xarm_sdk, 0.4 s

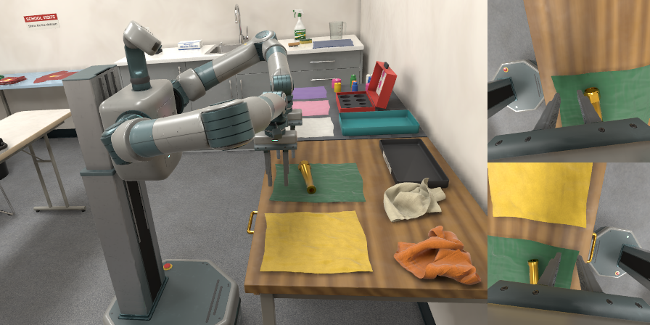R 503 -125 891, 0 -1 -100, -100 0 0, 39. L 518 97 886, 1 -1 -100, 100 2 1, 42. Base. Camera 604 -1266 1497, -16 89 -42, 99 14 -9
right.set_servo_cartesian([503.2, -125.4, 891.1, -179.9, -0.5, -89.8])
right.set_gripper_position(262)
left.set_servo_cartesian([517.8, 96.7, 885.7, 179.6, 0.5, 90.9])
left.set_gripper_position(280)
base.move(0.0, 0.0, 0.0)

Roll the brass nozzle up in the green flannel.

right.set_servo_cartesian([501.0, -104.8, 866.4, -179.9, -0.1, -89.8])
left.set_servo_cartesian([504.5, 111.2, 868.1, 180.0, 0.0, 90.1])
left.set_gripper_position(261)
base.move(-0.1, 0.2, 0.0)
